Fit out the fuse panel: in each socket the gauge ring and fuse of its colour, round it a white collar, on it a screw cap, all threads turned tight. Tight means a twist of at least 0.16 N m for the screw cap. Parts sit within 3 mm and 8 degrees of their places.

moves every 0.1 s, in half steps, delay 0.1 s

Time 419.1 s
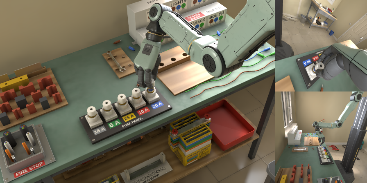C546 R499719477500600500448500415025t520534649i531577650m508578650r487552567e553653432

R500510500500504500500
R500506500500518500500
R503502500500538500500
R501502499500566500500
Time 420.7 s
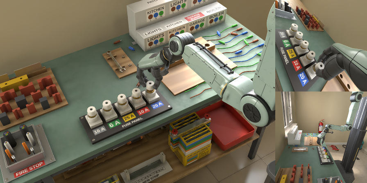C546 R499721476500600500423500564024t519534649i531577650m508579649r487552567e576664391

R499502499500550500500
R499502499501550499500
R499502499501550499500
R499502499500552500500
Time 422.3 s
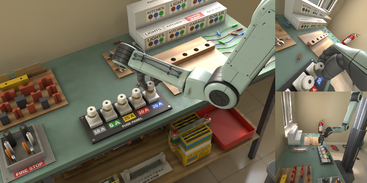C546 R498721476500600500577500564025t520534649i531577650m508579650r487552567e550659408

hold
Rt502510498i499495499m500496499
R499500501500502500500t500502500i500499500m500499500
Rt500499500i500501500m500501500
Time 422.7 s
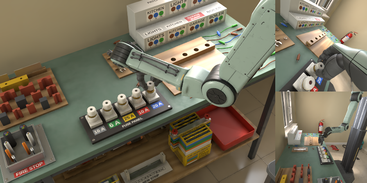C546 R498721476500600500578500563026t520533649i531578650m508579650r487552567e550659408

hold
Rt500499500i500501500m500501500
R500500500500498500500i500501500m500501500
R500500500500482500500t501496500i500504500m500504500
R500500500500462500500m500504500
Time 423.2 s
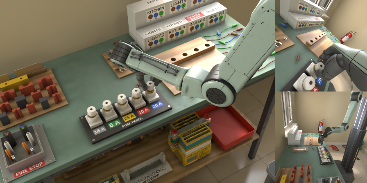C546 R498721477500600500577500564030t519532649i531580650m508581650r487552567e551660407

R503498497500440500500t500498500i500502500
R503496497500424500500m500500499r500498505
R504496498501420501500m500499500r500496508
R504498498501424501500m500499500r500497509
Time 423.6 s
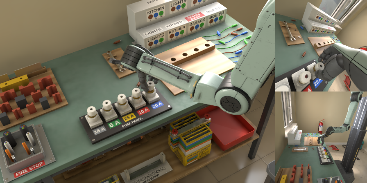C546 R498720476501600499538501593035t520529649i531583650m508584650r487551570e565663399

R503500500501428501500i499500500r500499507
R501500501501436501500
R500500500500440503500r500500503
R501500499499444501500
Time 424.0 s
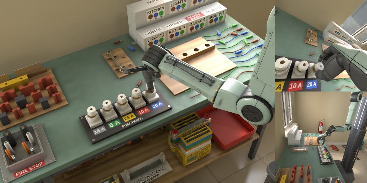C546 R499720476501600500486500599035t520529649i530583650m508583650r487549578e575664393

R503500500501446501500
R501500501501448501500
R500500500499450501500
R500500500499452501500
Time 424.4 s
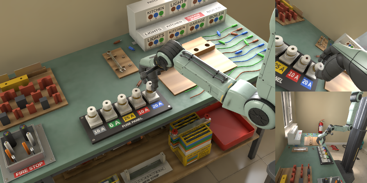C546 R499720476500600500448500585035t520529649i530583650m508583650r487548580e577664390

R501500501500452500500
R501500501500450500500
R500500500500448500500
R500500500500446500500
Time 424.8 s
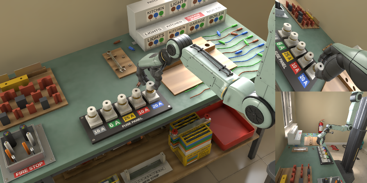C546 R499720476500600500420500560035t520529649i530583650m508583650r487548580e575664393

R500500500500446500500
R500500503499442501500
R501502501499434501500
R501500501500430500500
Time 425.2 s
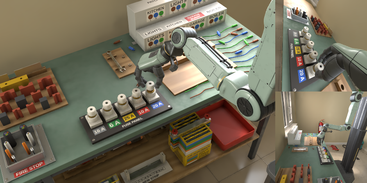C546 R499720476500600500402500520035t520529649i530583650m508583650r487548580e570663402

R501500501499426499500
R499500501499420499500
R499500501499414499500
R500502500499408499500
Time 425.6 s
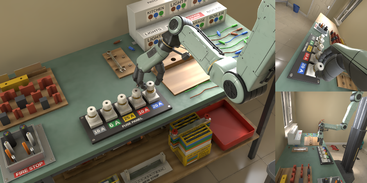C546 R499720477499600500408500462035t520529649i530583650m508583650r487548580e562659418

R500502500499414499500
R499502501500434497500
R500500500500456497500
R501500499499480499500
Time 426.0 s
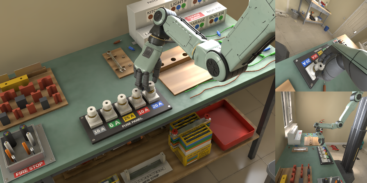C546 R498721477500600500443500418035t520529649i530583650m508583650r487548580e553653431

hold
hold
hold
hold
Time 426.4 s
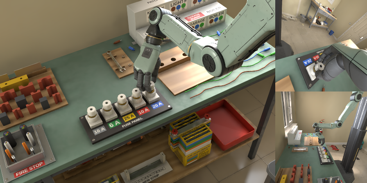C546 R499721477500600500447499415035t520529649i530583650m508583650r487548580e553653432

Rt500502500i500499500m500499500
Rt500506500i500495500m500495500
Rt500506500m500495500
R500498500500504500500t500501500i500495500m500495500
R500500500500522500500t500502499i500499500m500499500
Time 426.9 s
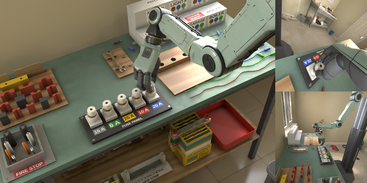C546 R499721477500600500446500416029t520531650i531579650m508579650r487548580e553653431

R500500500500542500500t501510497i500496498m500496498r500500499
R501500499501566499500t502518495i499493498m500493497r500500496
R501500499501586499500t503523493i499490497m499491496
R501500499501592501500t503522494r500500496
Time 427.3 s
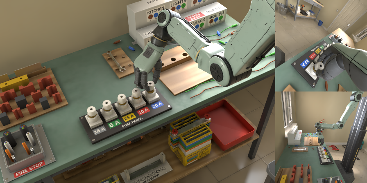C546 R499721477501600500413501450025t518534648i531578650m508578649r487548577e561659420

R500500497501588501500r500500497
R500500497501584501500i498490497r500500497
R500500497501576501500t505521494r500500497
R499500499501570501500r500501497
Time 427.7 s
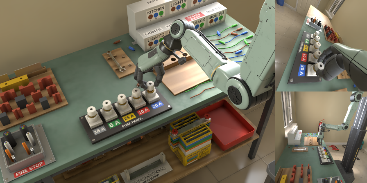C546 R499721477500600499401500511024t518534648i531578650m507578649r487548573e570663403

R499500499503564500500
R499500499501560499500r500501497
R499500499500556500500
R499500499501552501500
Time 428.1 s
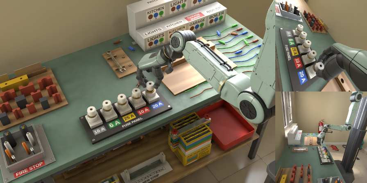C546 R499721476500600499416501555024t518534648i531578650m507577649r487550569e574664393

R499500499503550500500r500502499
R499500499501550499500
R499500499501550499500
R499500499501550499500
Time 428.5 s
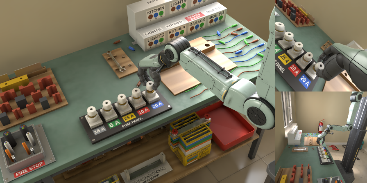C546 R499721476500600500443500582024t518534648i531578650m507577649r487552568e577664390

R499500499500552500500
R500500500500552500500
R500500500501552499500
R497500500501556499500
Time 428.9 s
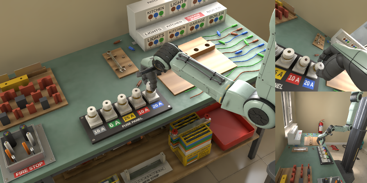C546 R499721476499600500479500598024t519534648i531578650m507577649r487552568e576664392

R497500500500562497500
R499500501499566499500
R499500501499570499500
R497500500500576497500t506521494i498489497r500500499
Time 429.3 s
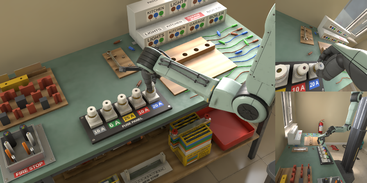C546 R499721476499600500528500596024t519534648i531578650m507577649r487552568e566663398

R499500501500578497500
R499500501499568499500
R499498501499552499500
R499498501499528499500
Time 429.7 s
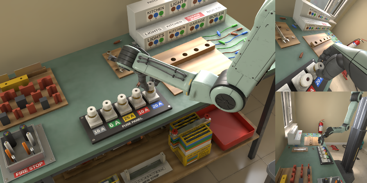C546 R499721476500600500571500570024t519534648i531578650m507577649r487552567e553660406

R499498501499510499500
hold
hold
Rt502510498i499494499m500496499
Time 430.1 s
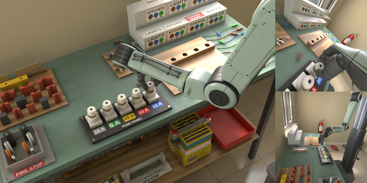C546 R499721476500600500574500567025t519533649i531579650m507578649r487552567e551660407

Rt499500500i500499500m500499500
Rt500499500i500501500m500501500
R500500500
R500500500500502500500t501500500i500501500m500501500
R500500500500498500500t501500500i500501500m500501500
R500500500500482500500t501497500i500503500m500503500
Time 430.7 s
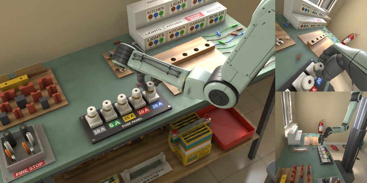C546 R498721476500600500574500567029t519531649i531580650m507579650r487552567e551660407

R500500500500462500500m500503499
R501498499500440500500t500498500i500501500
R504496498500424500500m500501500r500499502
R503494500501422501500r500498506
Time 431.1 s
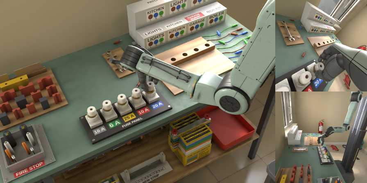C546 R498721476501600499540500592034t520529649i531582650m507582649r487551568e562662400

R503496500501428501500i500501500m501501501r500497508
R501500499500432500500r500498508
R500502500499436501500r500499506
R501500501500440503500r500500504
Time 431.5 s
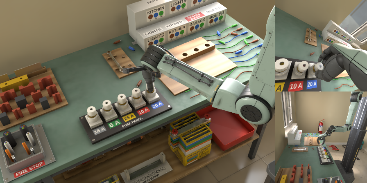C546 R498720476501600499488501599035t520529649i531583650m508583650r487548577e573664394

R503500500501444501500
R503500500501448501500
R500500500500450503500
R500502500499450501500
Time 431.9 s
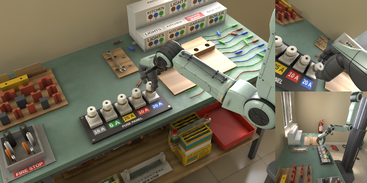C546 R499720476500600500449500586035t520529649i531583650m508583650r487548579e577664390

R501502501500450500500
R501500501500452500500
R500500500500450500500
R500500500500448500500
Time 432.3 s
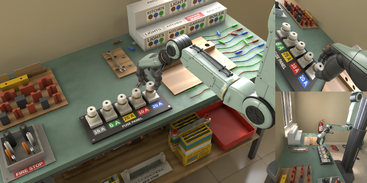C546 R499720476500600500421500561035t520529649i531583650m508583650r487548579e575664392

R501500501499448501500
R501500501499444501500
R500498503500440500500
R500500500499434499500
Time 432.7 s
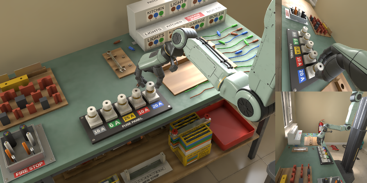C546 R499720477500600500403500523035t520529649i531583650m508583650r487548579e571663399

R500502500499430499500
R499500501499422499500
R500500503499416499500
R501500501499412499500
